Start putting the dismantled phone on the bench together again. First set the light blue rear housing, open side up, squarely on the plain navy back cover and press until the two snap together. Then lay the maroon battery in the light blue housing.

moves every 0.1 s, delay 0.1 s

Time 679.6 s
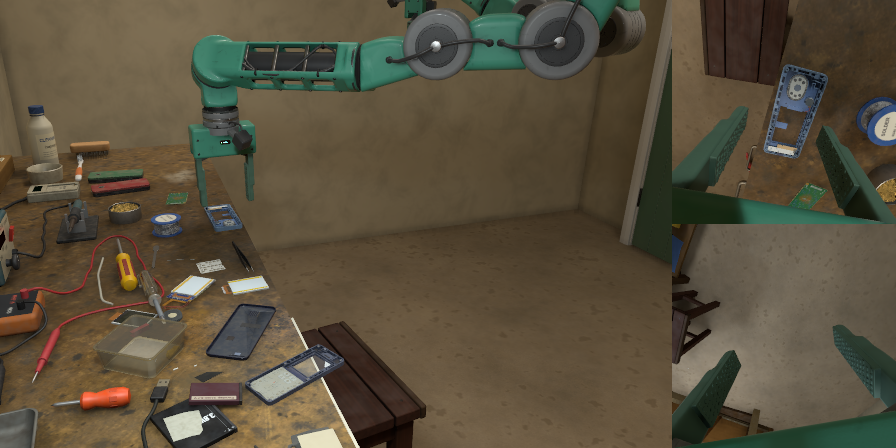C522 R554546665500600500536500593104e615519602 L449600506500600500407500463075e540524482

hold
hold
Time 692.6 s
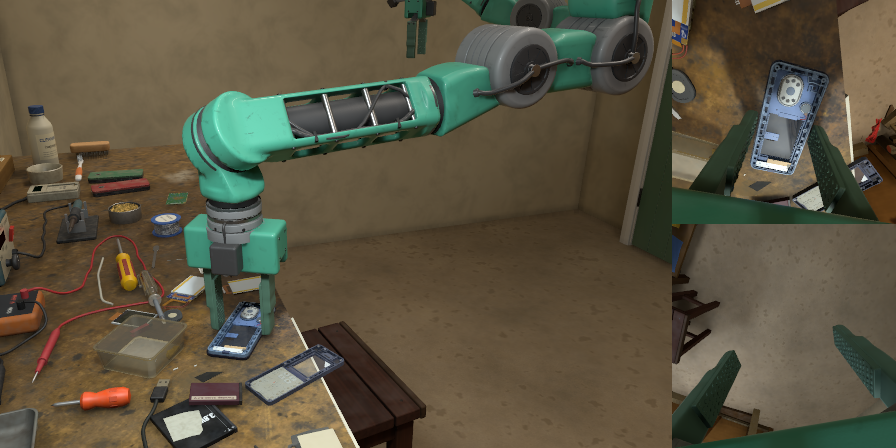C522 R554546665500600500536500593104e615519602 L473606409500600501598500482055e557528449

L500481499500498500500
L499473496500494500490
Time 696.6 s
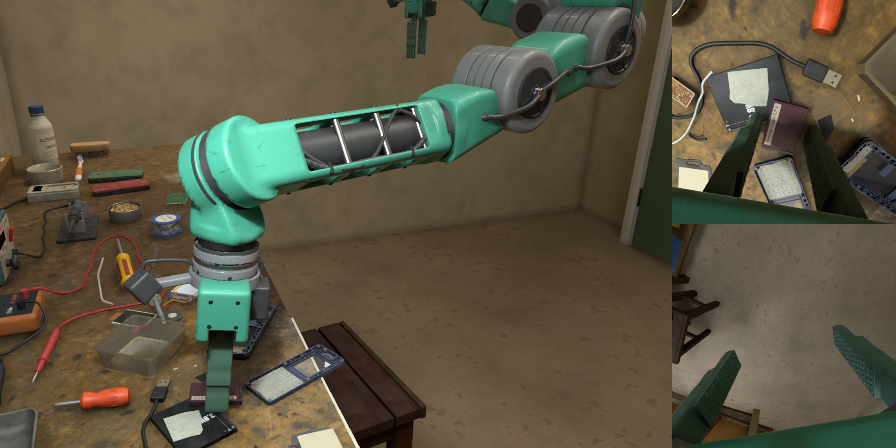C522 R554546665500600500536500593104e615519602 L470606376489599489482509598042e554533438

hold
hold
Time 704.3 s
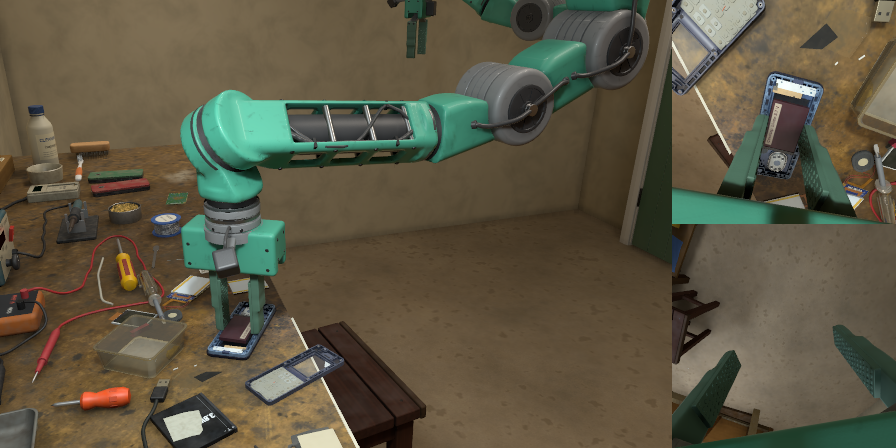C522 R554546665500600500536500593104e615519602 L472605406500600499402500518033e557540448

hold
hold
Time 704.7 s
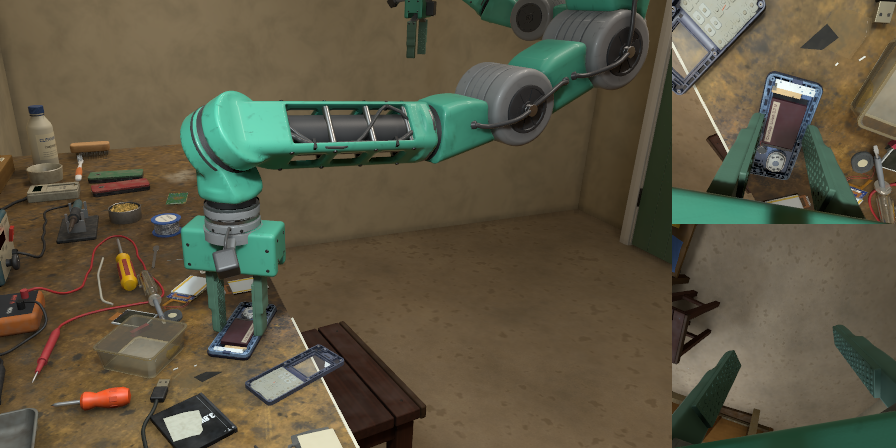C522 R554546665500600500536500593104e615519602 L472605406500600499402500518038e557540448

L500480499
L499470497
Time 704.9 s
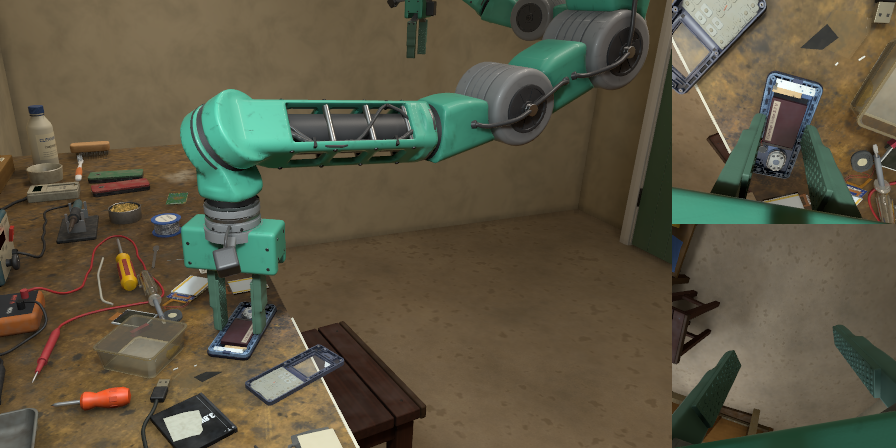C522 R554546665500600500536500593104e615519602 L472604406500600499402500518038e557540448

L498462489
L496460482
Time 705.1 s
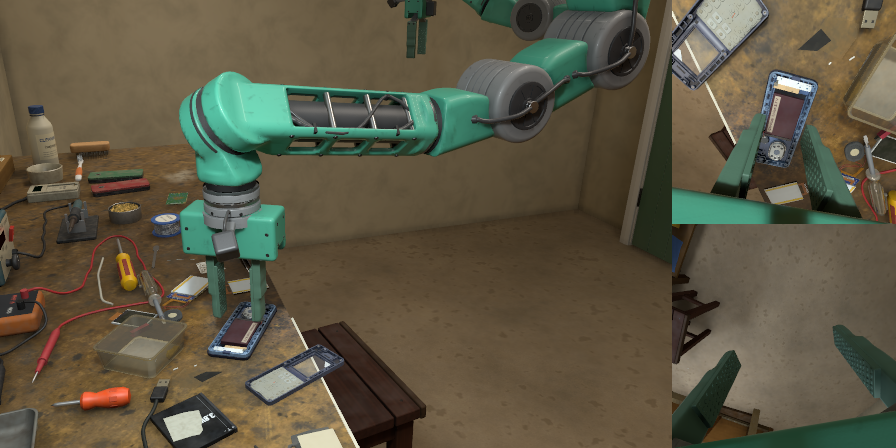C522 R554546665500600500536500593104e615519602 L472597406500600499402500518041e557537448

L496466481
L498477486
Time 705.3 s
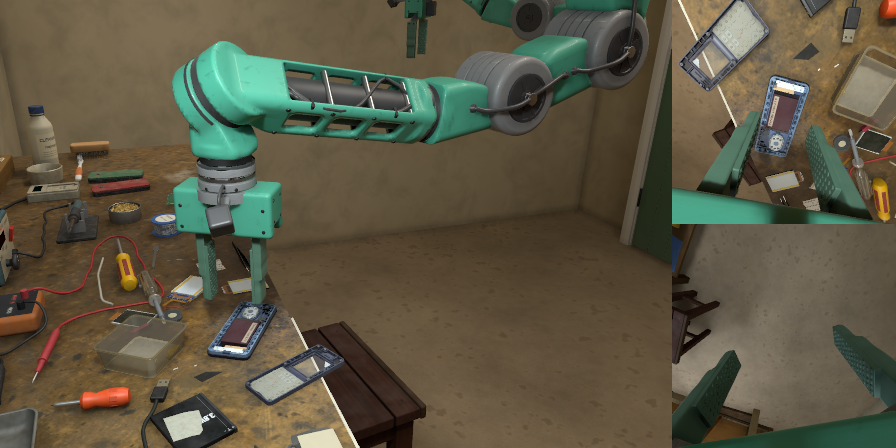C522 R554546665500600500536500593104e615519602 L471589401499600499402500518058e555534445

L500489494
L500496497
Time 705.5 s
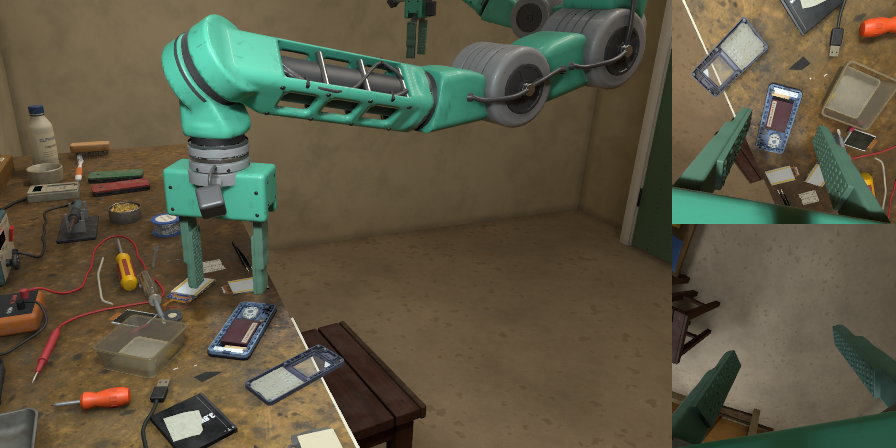C522 R554546665500600500536500593104e615519602 L471585399500600499402500518071e554533445

hold
hold
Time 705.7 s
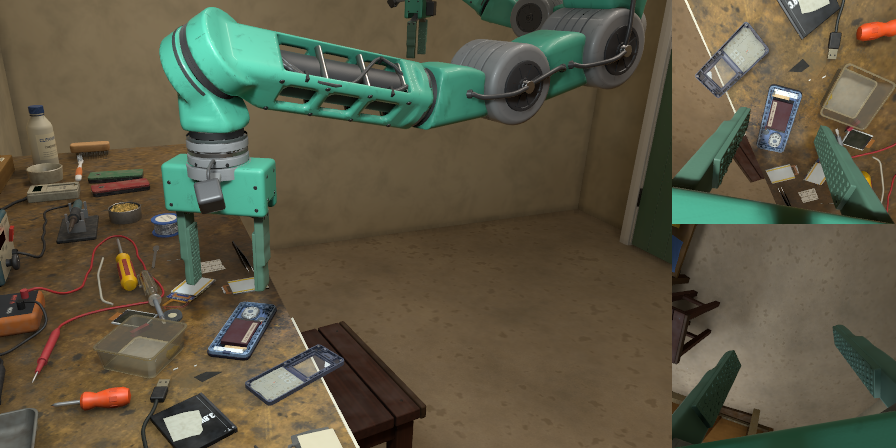C522 R554546665500600500536500593104e615519602 L471584399500600499402500518070e554532444

hold
hold
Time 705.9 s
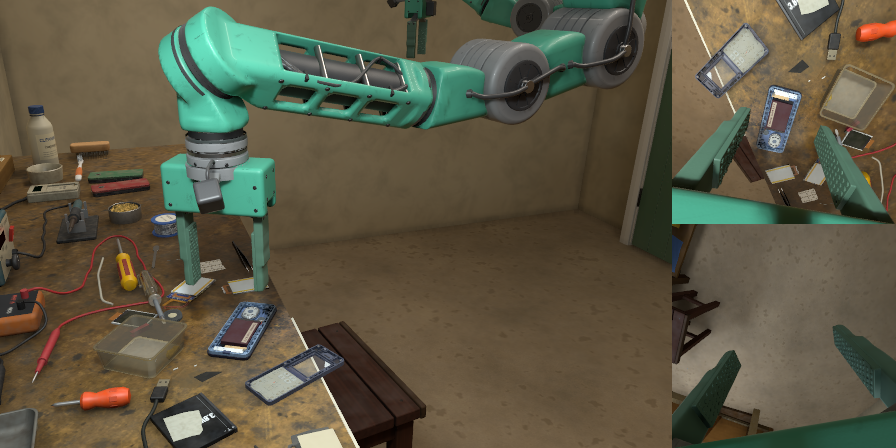C522 R554546665500600500536500593104e615519602 L471584399500600499402500518070e553532444

hold
hold
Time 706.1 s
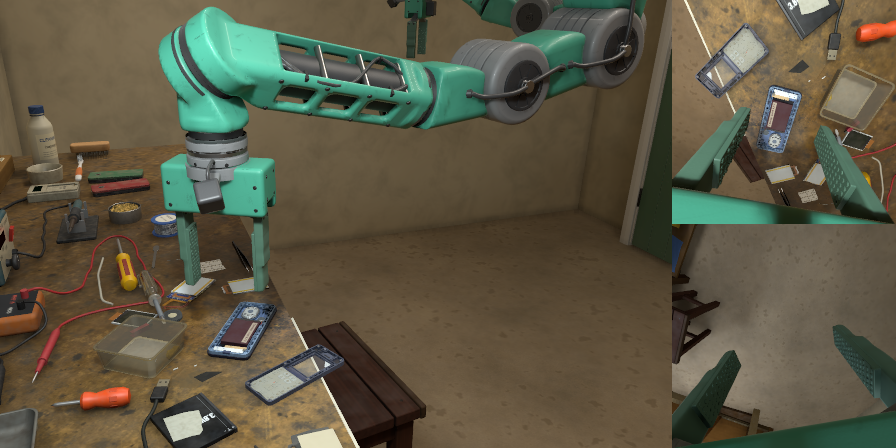C522 R554546665500600500536500593104e615519602 L471584399500600499402500518070e553532444

hold
hold
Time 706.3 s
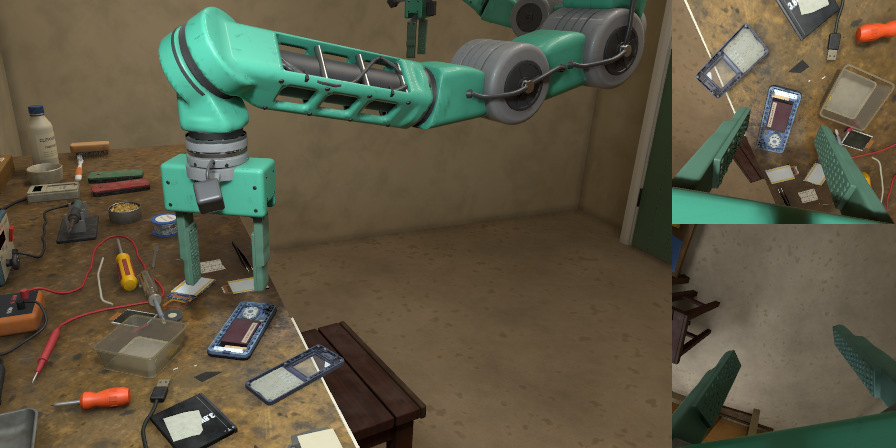C522 R554546665500600500536500593104e615519602 L471584399500600499402500518070e553532444

hold
hold
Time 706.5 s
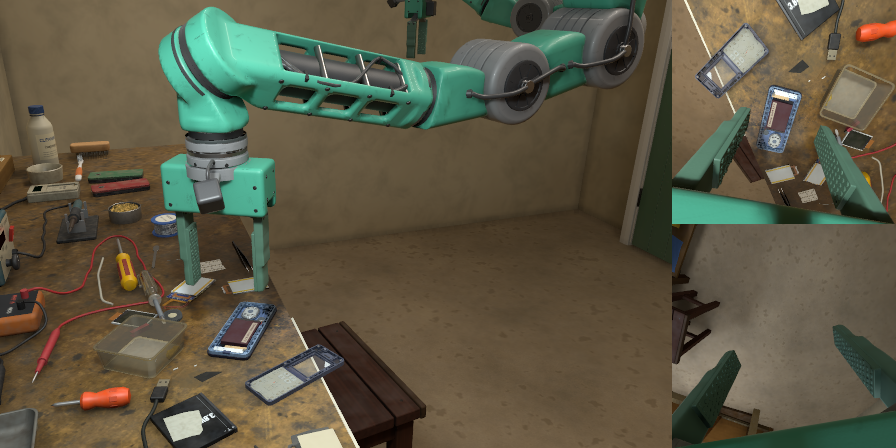C522 R554546665500600500536500593104e615519602 L471584399500600499402500518070e553532444

done
